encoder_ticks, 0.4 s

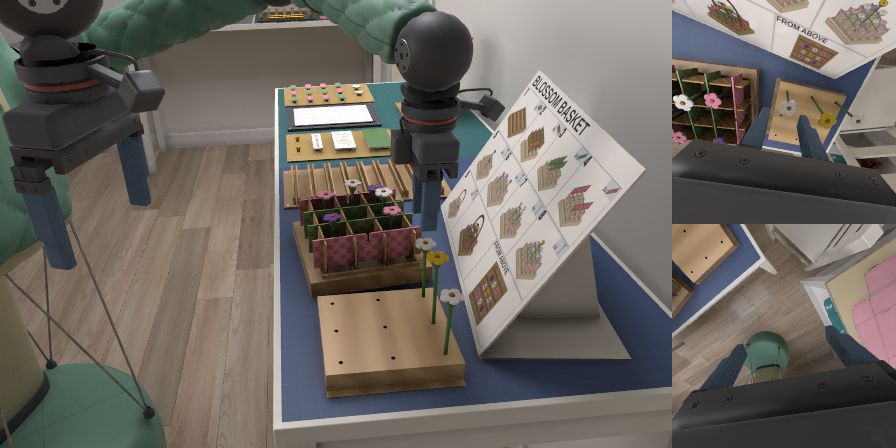R joints -21 131 29 115 126 -77 38, 645 -363 266, 0 0 -100, 0 -100 0, 110. L joints 112 9 -111 68 116 -83 73, 913 -84 160, 0 0 -100, 35 -94 -1, 39. Torso joints 486. Camera 984 -757 516, -24 84 -48, 96 26 -3
1814,3535,2383,3351,3477,1168,2485,110,3319,2155,782,2822,3371,1107,2883,39,486

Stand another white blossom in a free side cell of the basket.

1815,3535,2383,3351,3478,1167,2485,110,3310,2148,776,2817,3368,1118,2883,38,485
